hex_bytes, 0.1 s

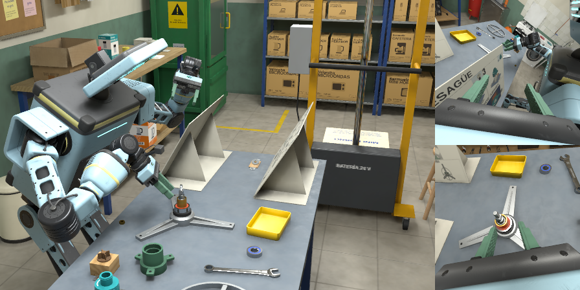R -158 727 1474, 65 76 3, 6 0 -100, 46. L -136 546 1926, -12 45 -88, -96 -28 -1, 77. Base. Camera 847, 0 36 93, 100 0 0

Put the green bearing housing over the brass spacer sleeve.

7DA9327EE7E37E682285A8008008008008008004CF800800800
